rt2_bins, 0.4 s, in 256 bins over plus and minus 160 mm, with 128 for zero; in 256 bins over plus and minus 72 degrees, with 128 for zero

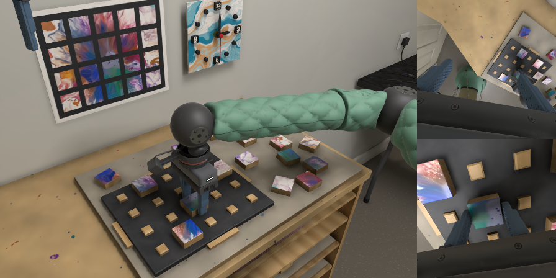R 693 -308 44, 0 0 -100, 96 -29 0, 52. L 872 -67 430, 0 0 -100, 0 -100 0, 110. Camera 334 146 611, 48 -68 -56, -81 -58 1

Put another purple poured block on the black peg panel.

0 128 115 154 128 128 128 106 128 128 128 128 128 128 0
